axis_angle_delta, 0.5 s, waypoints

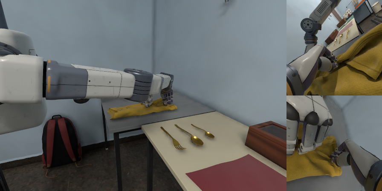R 754 75 807, 21 1 -98, 55 83 12, 0, tips 14 40 125, 22 49 125, 3 49 126, -12 47 122, -28 49 109. L 633 101 810, 15 -49 -86, -10 86 -50, 0, tips 16 -37 125, 23 -50 126, 4 -47 125, -13 -47 122, -27 -49 109. Camera 186 -601 1142, 49 82 -31, 86 -51 0

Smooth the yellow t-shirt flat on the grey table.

right position: 0.0 0.0 -0.2; rotation: 0.38 -0.92 0.10 0.1; thumb: 0.2 0.1 -0.3; index: -0.1 0.8 0.0; middle: 0.0 0.9 -0.1; ring: 0.0 1.2 0.0; little: 0.0 1.3 0.0
left position: 0.0 0.2 -0.1; rotation: 0.84 -0.25 0.48 0.1; thumb: 0.0 -0.3 -0.3; index: -0.2 -0.8 0.0; middle: 0.0 -1.2 0.0; ring: 0.0 -1.2 0.0; little: -0.2 -1.4 0.1
